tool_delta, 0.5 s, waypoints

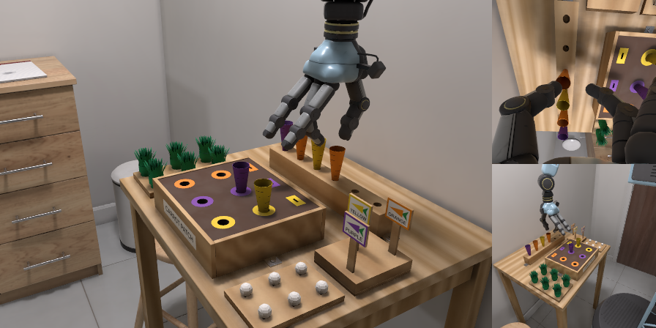R 165 312 829, -1 100 -1, -86 -1 -50, 40, tips 0 -33 176, 30 125 157, 0 31 178, -30 124 157. Camera 472, 0 42 91, 100 0 0

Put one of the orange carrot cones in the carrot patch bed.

R494480501501500500501t500500500i500500500m500500500r500500500
